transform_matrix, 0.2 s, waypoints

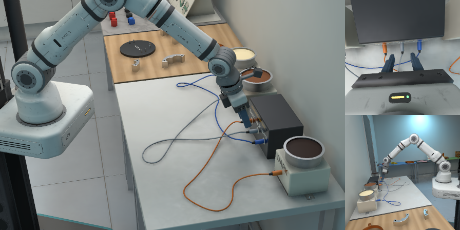R 727 91 95, 30 16 -94, 48 -88 0, 44. Base. Camera 991 -1408 1074, -27 80 -54, 95 30 -3
matrix: 0.827 0.475 0.301 0.727 0.447 -0.880 0.161 0.091 0.341 0.002 -0.940 0.095; gripper: 0.044
base: 0.000 0.000 0.000

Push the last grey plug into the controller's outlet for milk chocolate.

matrix: 0.826 0.475 0.302 0.695 0.448 -0.880 0.160 0.074 0.341 0.003 -0.940 0.130; gripper: 0.066
base: -0.001 0.000 0.000
